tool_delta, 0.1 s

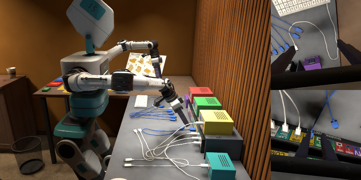R 267 557 1031, 50 86 5, -10 0 99, 30. L 173 452 1517, 20 98 -4, 19 0 98, 128. Base. Camera 634, -1 33 94, 100 2 0

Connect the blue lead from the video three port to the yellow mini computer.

R508522494484500472500 L500500500 B500500500
